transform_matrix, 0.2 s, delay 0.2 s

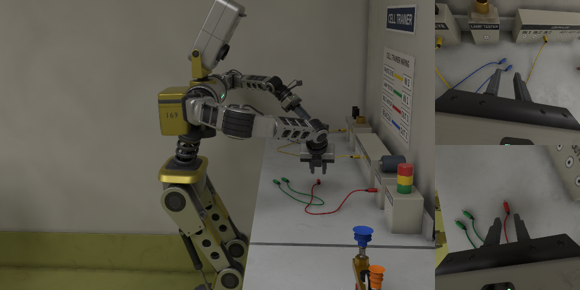R 462 -180 69, 8 57 -82, 99 -14 0, 28. L 441 279 151, 68 -24 -69, -33 -94 0, 28. Base. Camera 353 -1710 600, -15 95 -27, 99 14 -5
right matrix: 0.110 0.991 0.081 0.462 0.810 -0.136 0.570 -0.180 0.576 0.003 -0.818 0.069; gripper: 0.028
left matrix: 0.655 -0.335 0.678 0.441 -0.232 -0.942 -0.241 0.279 0.719 0.001 -0.695 0.151; gripper: 0.028
base: 0.000 0.000 0.000

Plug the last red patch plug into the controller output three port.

right matrix: 0.030 0.999 0.020 0.465 0.828 -0.036 0.560 -0.170 0.561 0.000 -0.828 0.061
left matrix: 0.655 -0.338 0.676 0.438 -0.234 -0.941 -0.244 0.285 0.718 0.002 -0.696 0.152
